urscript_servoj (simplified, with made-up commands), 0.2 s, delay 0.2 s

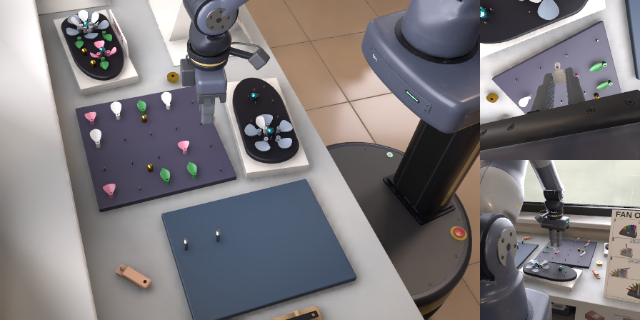R joints 6 50 84 1 45 11, 542 -46 90, 1 2 -100, 31 95 2, 19. Torso joints 540. Base. Camera 863 580 815, -35 -53 -77, -88 47 7
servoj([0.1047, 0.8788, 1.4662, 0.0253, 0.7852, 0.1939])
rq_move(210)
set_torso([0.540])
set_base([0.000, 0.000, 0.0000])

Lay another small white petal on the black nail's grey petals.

servoj([0.0165, 0.7766, 1.6910, 0.0486, 0.6664, -0.6404])
rq_move(254)
